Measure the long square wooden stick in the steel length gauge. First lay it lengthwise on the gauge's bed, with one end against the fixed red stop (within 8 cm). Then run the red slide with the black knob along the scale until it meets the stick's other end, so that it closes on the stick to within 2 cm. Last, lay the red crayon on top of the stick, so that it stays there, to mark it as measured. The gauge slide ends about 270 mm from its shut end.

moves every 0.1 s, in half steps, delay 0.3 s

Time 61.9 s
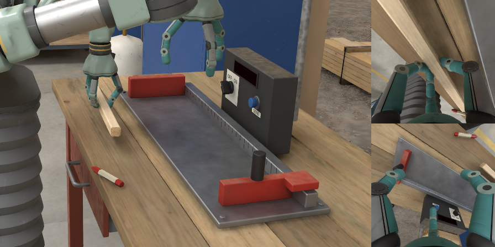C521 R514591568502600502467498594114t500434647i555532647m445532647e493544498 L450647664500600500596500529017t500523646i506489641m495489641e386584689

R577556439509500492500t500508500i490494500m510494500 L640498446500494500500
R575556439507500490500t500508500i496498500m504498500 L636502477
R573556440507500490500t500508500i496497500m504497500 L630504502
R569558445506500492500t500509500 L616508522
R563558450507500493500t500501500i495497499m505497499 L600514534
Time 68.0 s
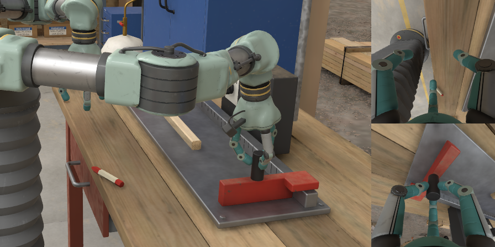C521 R545634545515598515466491594021t500482645i516510645m483510646e495574479 L442634630500600500573500569089t500553647i546474646m454474647e399587685

hold
L500498497
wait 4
R491504517 L500498500t500492500i492504500m507504500
R484504538 Lt500488497i489506496m510506496
R475504569 Lt500488494i489506494m510506494
R464504596 Lt500490491i489506488m511506489
R457502619 Lt500488489i490506490m511506490
R451502636 Lt500490494i498501500m503501500
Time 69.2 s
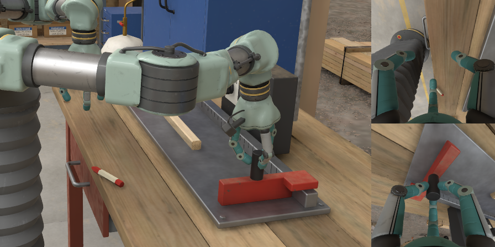C521 R544634548515598515467491594021t500482645i516510645m483510646e496574481 L442634630500600500573500569071t500544645i537479644m462478645e399587685

R448502645 Lt500492498i492505500m509505499
R448502645 Lt500504502i498501497m502501497
R451502639 Lt500504498i500500495m500500495
R454502631 Lt500501497i501499497m499500497
R455502621m531482478 Lt500498499i497502498m503502498
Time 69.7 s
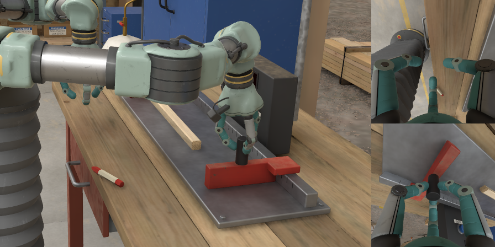C521 R536634570514598514467491594021t500482645i516510645m483510646e497574500 L442634630500600500573500569042t500528635i525485637m475485637e399587685

R460502611501500499500 Lt500493498i488507494m512507494
R463502600 L500498497t500500499i498501499m502501499
R467502590 Lt500500499i504498502m496498501
R472502577
R476502567
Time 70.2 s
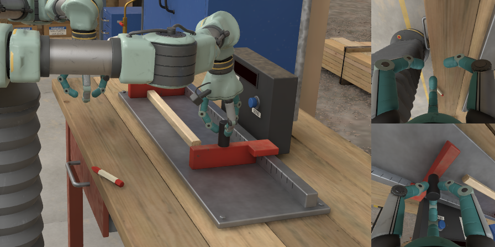C521 R528634593514598514467491594021t500482645i516510645m483510646e494574520 L442634630500600500573500569032t500528633i519489630m481489630e399587685

R479502556
R484502546
R487502535
R490502527
hold
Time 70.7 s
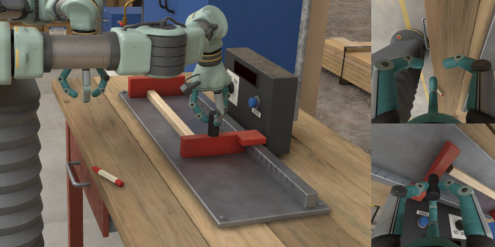C521 R524634607515598515467491594021t500482645i516510645m483510646e490574532 L442634630500600500573500569042t500529632i525486633m475486632e400587685

hold
hold
hold
hold
Rt500512494i485491492m517490491
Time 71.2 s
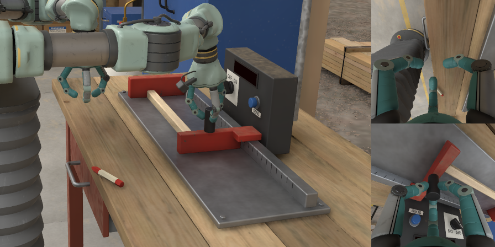C521 R522634611515598515467491594021t500482645i516510645m483510646e489574536 L442634630500600500573500569042t500529632i525486633m475486632e400587685

R499498499t500499500i499500500m501500500
R500486497t500499500i501501500m499501500
R500470497t500498500i502501500m498501500 L500498494
R499444496t500497500i502502500m497502500 L506500477
R497418491t500492500i506504500m493504500 L512500455
R496400473500500500500t500484501i515508500m487508500 L523504425
R498394446499500501500i513507500m488507500 L530504402501500501500
R500412411496500504500i508504500 L539508385
